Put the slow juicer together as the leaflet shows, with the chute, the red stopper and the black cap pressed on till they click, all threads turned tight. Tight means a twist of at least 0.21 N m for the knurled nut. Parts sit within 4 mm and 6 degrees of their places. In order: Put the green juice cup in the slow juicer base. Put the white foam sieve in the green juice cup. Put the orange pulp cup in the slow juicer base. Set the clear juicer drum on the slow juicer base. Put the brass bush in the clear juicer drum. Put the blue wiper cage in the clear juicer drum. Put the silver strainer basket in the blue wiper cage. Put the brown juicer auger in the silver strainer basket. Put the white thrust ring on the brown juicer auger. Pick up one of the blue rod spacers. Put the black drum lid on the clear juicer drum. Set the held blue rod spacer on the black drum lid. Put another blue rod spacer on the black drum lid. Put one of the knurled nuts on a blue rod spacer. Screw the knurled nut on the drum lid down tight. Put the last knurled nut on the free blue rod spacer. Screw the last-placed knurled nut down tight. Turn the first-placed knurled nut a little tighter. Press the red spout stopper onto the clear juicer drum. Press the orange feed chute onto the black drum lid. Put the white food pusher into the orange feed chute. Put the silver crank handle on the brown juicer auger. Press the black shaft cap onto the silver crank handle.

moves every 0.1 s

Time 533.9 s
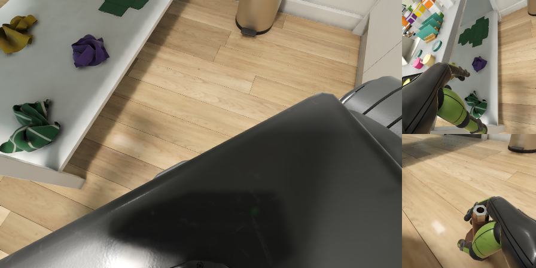C568 R555720317439579495490498599046t515518624i523578626m507579624r490541560l478540555e577619263 L406540293499600499515499401096t515510624i524396625m506396625r490460566l478461559e373535219 E471569

Rm500501501l500500503
Rt500499500r500500502l500500502
hold
Rr500500502l501500501
Rr500500502l501500501
Rr500500503
Rr500500503l500499501
Rr500500503
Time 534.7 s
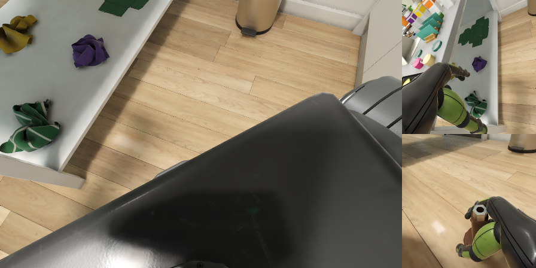C568 R555720317439579495490498599051t515514624i524580625m507580625r490541566l479539559e577619263 L406540293499600499515499401096t515510624i524396625m506396625r490460566l478461559e373535219 E471569

hold
hold
R503497501500500496500r500499500
R506494502500500492500
R508492502500500490500r500500499
R507492502500500490500e510492482
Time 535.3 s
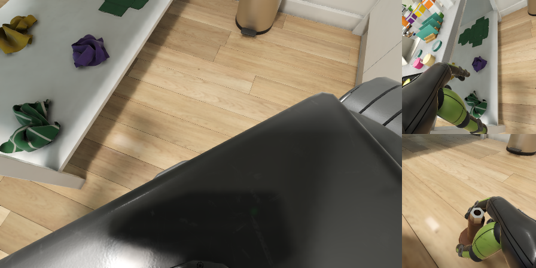C568 R557718317445583495490499599051t515514624i524580625m507580625r490540567l478539559e581617257 L407540293499600499515499401096t515510624i524396625m506396625r490460566l478461559e373535219 E471569

R505492502500500490500
R503492501501500490500
R501492501501500490500
R500492500500500490500
R500492501500500490500
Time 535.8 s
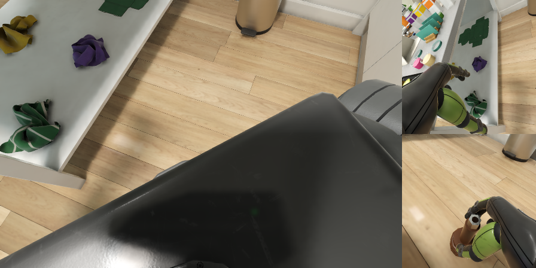C568 R560714318464593496490500599051t515514624i524580625m507580625r490540567l478539559e588612251 L406540293499600499515499401096t515510624i524396625m506396625r490460566l478461559e373535219 E471569

R500492501501500491500
R499492501501500491500
R499493501500500491500
R500493501500500491500
R501494500500500492500
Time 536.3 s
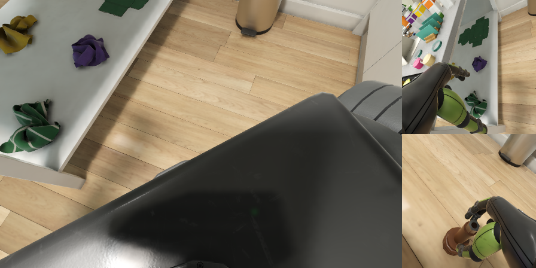C568 R560710319480598498490500599051t515514624i524580625m507580625r490540567l478539559e601603262 L406540293499600499515499401096t515510624i524396625m506396625r490460566l478461559e372535219 E471569

R501497499500500495500
hold
hold
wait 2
R500500501
R499501502
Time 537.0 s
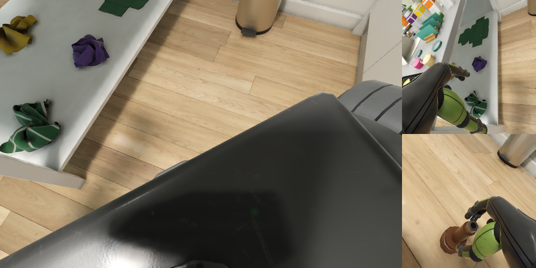C568 R561710319484599498490501599051t515514624i524580625m507580625r490540567l478539559e603602264 L406540293499600499515499401096t515510624i524396625m506396625r490460566l478461559e372535219 E471569

hold
hold
hold
Rt500505500i500495500m500495500
hold
Rt500505500i500495500m500495500
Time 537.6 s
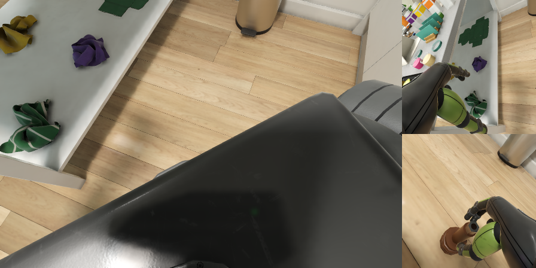C568 R561710319484599498490501599044t515517624i524576625m507576625r490540567l478539559e603602264 L406540293499600499515499401096t515510624i524396625m506396625r490460566l478461559e372535219 E471569

Rt500504500i500495500m500495500
Rt500504500i500495500m500495500
Ri500495500m500495500
Rt500504500i500495500m500495500
Rt500504500i500495500m500495500
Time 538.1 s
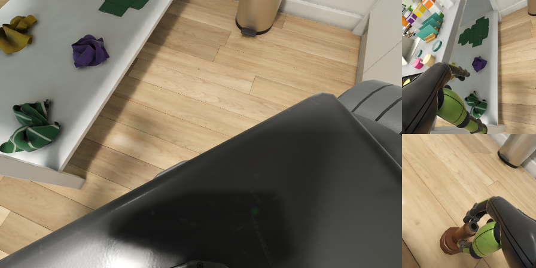C568 R561710319484599498490501599031t515522624i524569625m507569625r490540567l478539559e603602264 L406540293499600499515499401096t515510624i524396625m506396625r490460566l478461559e372535219 E471569

Rt500504500i500495500m500495500
Rt500504500i500495500m500495500
Rt500504500i500495500m500495500
Rt499500500i500494500m500498500
Rt501512497i499494498m499495498r500500498l500500499
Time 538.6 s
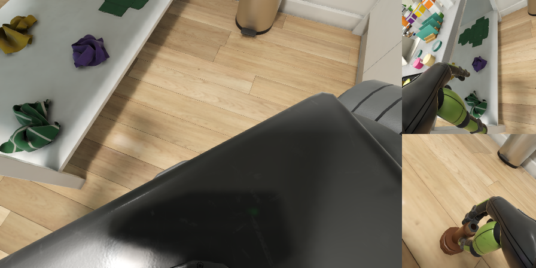C568 R561710319484599498490500599022t515525625i524563626m507563626r490540567l478539559e603602264 L406540293499600499515499401096t515510624i524396625m506396625r490460566l478461559e373535219 E471569

Rt502526492i498489496m499489495r500500497l501500498
Rt503531489i498487495m499487494r500500497l501501497
Ri498486494r500500497
Rt504531488i497484494m500485494r500500497l501501497
Ri497483494m500485493r500500497
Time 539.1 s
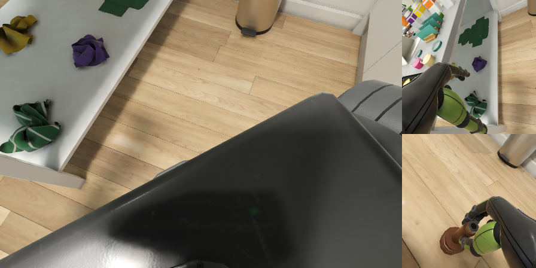C568 R561710319484599498490500599018t515528624i524562625m506562625r490540562l479540556e603602264 L406540293499600499515499401096t515510624i524396625m506396625r490460566l478461559e372535219 E471569

Rt504532487r500500497l500500498
Rm499484493r500500497l500500498
Rt504533486i497482493m499483492l500500498
R500498500t504534486i497481493r500501497l500501498
R500488500t505534485i496481492e511489508
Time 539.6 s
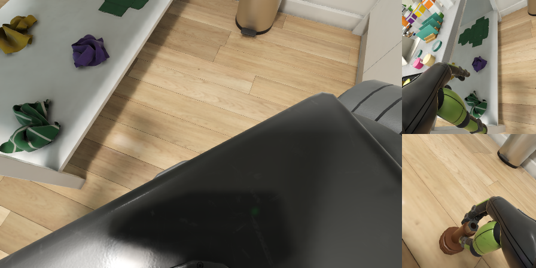C568 R561710319484599498490500599018t515529624i525562626m507562625r490540559l479540553e603602264 L406540293499600499515499401096t515510624i524396625m506396625r490460566l478461559e372535219 E471569

R500476501t505535485m498482491l500501499
R499469502t506539482i495479491m497480490r499501499l500501499
R497466502500499500500
R489466508500496500500t507539482r500501499
R480467515499493500500r500502499
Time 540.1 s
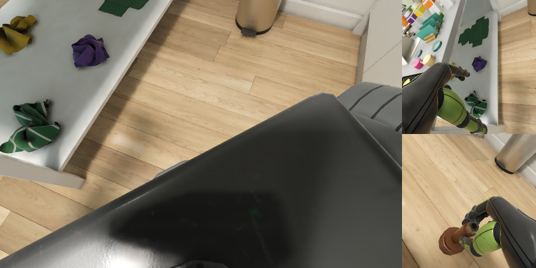C568 R559694321485599498487500599017t514529624i524562626m504561625r490542556l478542551e613590272 L406540293499600499515499401096t515510624i524396625m506396625r490460566l478461559e372535219 E471569

R470470523499489500500
R464473528500486500500
R462475530500486500500e493491545
R461475530500486500500e490492544
R461475530500485501500
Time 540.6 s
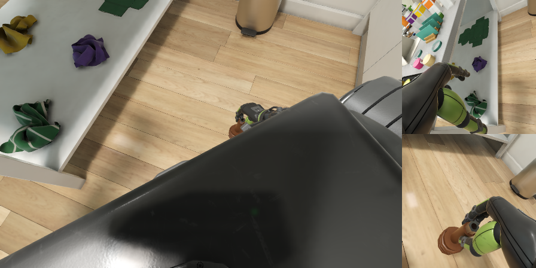C568 R542682333486599494467501594017t516528624i524562626m504560625r490543556l478542551e611585295 L407540293499600499515499401096t515510624i524396625m506396625r490460566l478461559e372535219 E471569

R461475530499485501500
R461474530500486500500
R461472530500486500500t504539482m501484491
R462470528500486501500
R464466527500487501500
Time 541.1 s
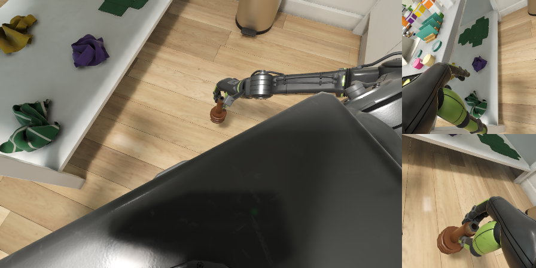C568 R519667350488599490441501581017t516528624i524562626m506560625r490543556l478542551e602582313 L407540293499600499515499401096t515510624i524396625m506396625r490460566l478461559e373535219 E471569

R467462524500489500500
R470458522500490500500
R474455519500491500500
R477452517500492500500
R480450513500494501500
